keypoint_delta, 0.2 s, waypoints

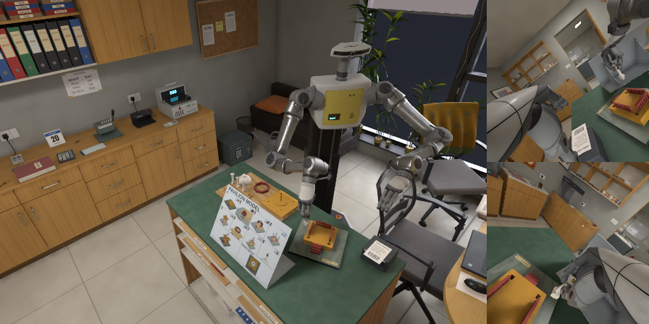R 255 1000 1026, -2 100 -6, -40 -6 -92, 3, tips 18 46 131, 26 66 133, 5 65 131, -11 43 71. L 603 951 1011, -29 91 -30, 62 42 66, 104, tips 9 10 133, 25 -112 135, 6 -113 135, -11 -113 131. Base. Camera 1183, -3 56 83, 100 5 0

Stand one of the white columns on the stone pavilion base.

R511516481501499503505501511t502510496i499494498m500497498r500500500 L500500500t500500500i500500500m500500500 B500500500
